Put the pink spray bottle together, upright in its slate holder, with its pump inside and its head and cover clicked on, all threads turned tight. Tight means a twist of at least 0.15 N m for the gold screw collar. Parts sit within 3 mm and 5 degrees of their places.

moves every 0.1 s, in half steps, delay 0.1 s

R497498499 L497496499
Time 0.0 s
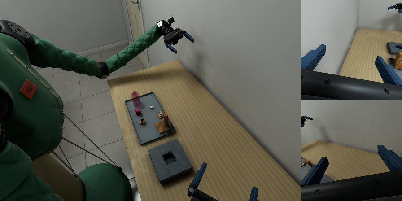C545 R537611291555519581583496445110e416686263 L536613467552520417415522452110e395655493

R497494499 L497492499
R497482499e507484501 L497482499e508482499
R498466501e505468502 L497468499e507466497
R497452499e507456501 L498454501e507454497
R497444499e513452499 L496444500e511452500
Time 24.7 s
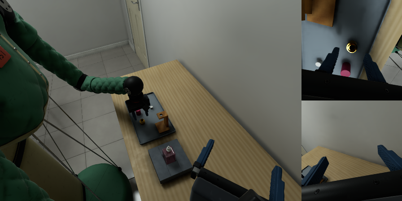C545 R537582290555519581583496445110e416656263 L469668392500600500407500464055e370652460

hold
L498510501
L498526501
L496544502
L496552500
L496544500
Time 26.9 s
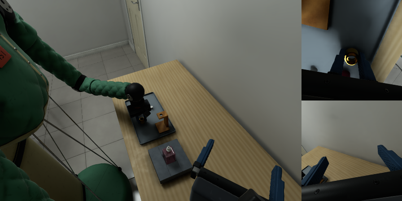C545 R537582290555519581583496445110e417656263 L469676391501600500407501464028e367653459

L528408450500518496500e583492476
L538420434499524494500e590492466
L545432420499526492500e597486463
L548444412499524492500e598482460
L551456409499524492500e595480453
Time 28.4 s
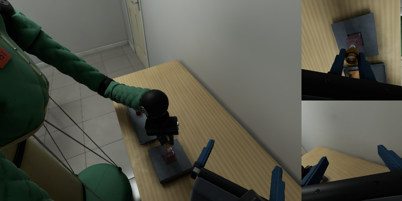C545 R538582290555519581583496445110e416656263 L501644335514599494402515513028e420641428

L498498501
hold
hold
L496508502
L496518502
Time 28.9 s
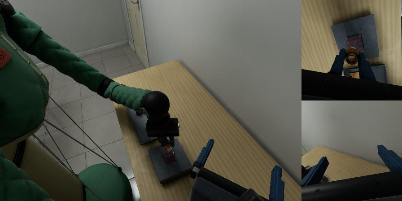C545 R537582290555519581583496445110e416656263 L501645334514599493402515513028e420641427

L496526502
L496524502
L496520502
L498514501
L498508501
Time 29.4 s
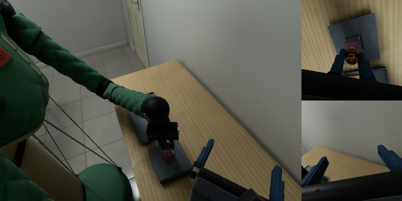C545 R537582290555519581583496445110e416656263 L501651334514599493402515513028e418643428

L498504501
hold
L500500500
L500500500501500502500
L500500500502500505500
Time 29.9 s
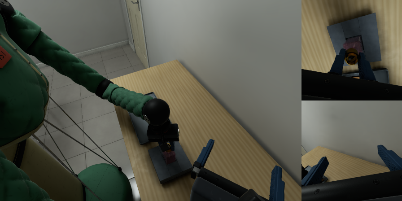C545 R537582290555519581583496445110e416656263 L501653334514599493402515513028e417643428

L498498501507500510500e523488488
L497498499508500514500
L498500501507500515500e532482488
L498500501507500515500e535478495
L496498502504500509500e531478506
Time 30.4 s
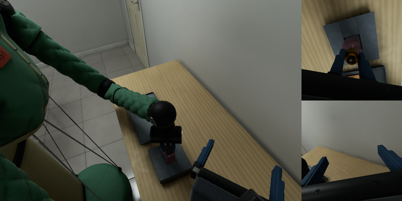C545 R537582290555519581583496445110e416656263 L502654334504600498401505513028e422641425

Le524482509
hold
hold
L496498502
hold
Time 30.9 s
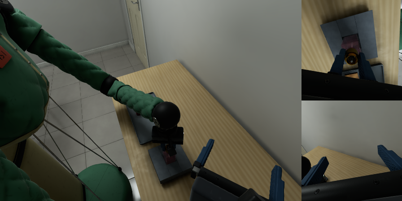C545 R537582290555519581583496445110e416656263 L501654334500600500401500513028e425638427

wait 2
L498500501
L498504501
L498504501
L496502502500506500500
L496500502500542500500
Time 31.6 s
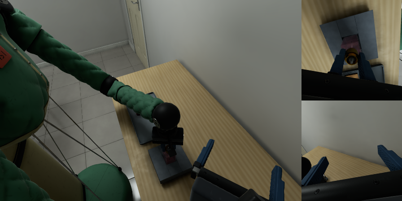C545 R537582290555519581583496445110e416656263 L501655334500600500401500513028e425638427

L498498501500582500500e549456546
L499498503500602500500
L496498502500604500500
L496498502500606500500e554440546
L496498500500606500500
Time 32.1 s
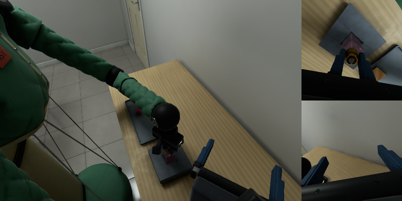C545 R538582291555519581583496445110e416656263 L501655334501600500431500572028e435629438

L496498502501606502500
L496498502501606502500
L496498502500606500500e547436527
L496498502500606500500
L496498502500604500500
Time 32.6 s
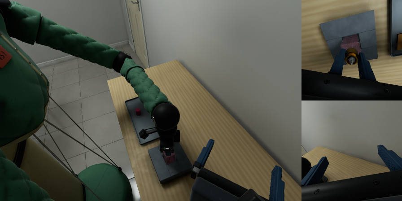C545 R537582290555519581583496445110e416656263 L501655334501600500520500598028e447613448

L499498503500604500500
L499498503500608500500
L498498501500606500500e539440509
L496498502502604499500
L498498501502606499500
